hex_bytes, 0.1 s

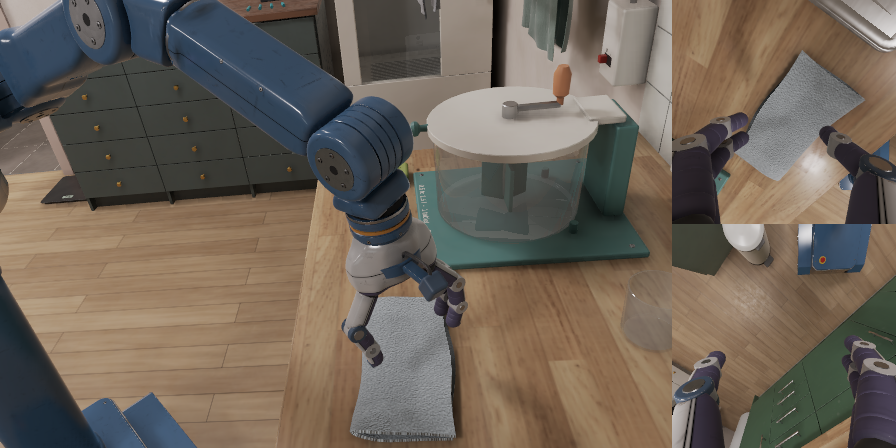R -662 324 76, 0 100 0, 74 0 68, 126, tips 0 -75 146, 12 74 147, -12 74 147. L 26 451 448, 14 99 3, -88 14 -45, 79, tips 0 48 146, 12 -47 147, -12 -47 147. Camera 527, -7 55 83, 99 13 0

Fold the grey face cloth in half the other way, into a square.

8008008008008008000008008008008008008008008008007CB81C7EB7E47E46B45EF800800800800800800800800800
